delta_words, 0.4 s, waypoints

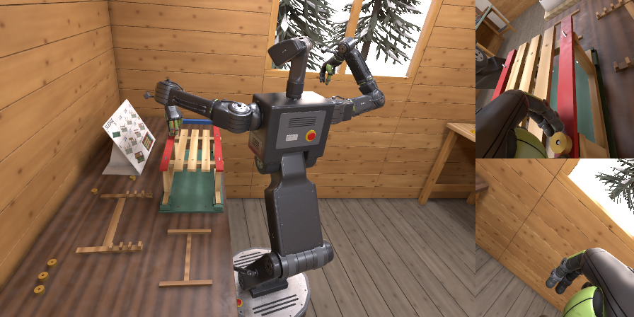R 494 352 1556, 0 100 0, -19 0 98, 34, tips 15 22 125, 24 71 126, 6 72 126, -10 40 66, -22 39 60. L -291 612 1345, 1 100 1, -51 0 86, 29, tips 15 -25 124, 24 -68 125, 6 -70 126, -10 -42 57, -22 -41 53. Base. Camera 831, 4 48 87, 100 -7 0

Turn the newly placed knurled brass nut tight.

R away 1 open 1t500500500i500500500m500500500r500500500l500500499 L down 1 near 2 ccw 36 open 2t500501500i500498500m500500500r500501505l500501505
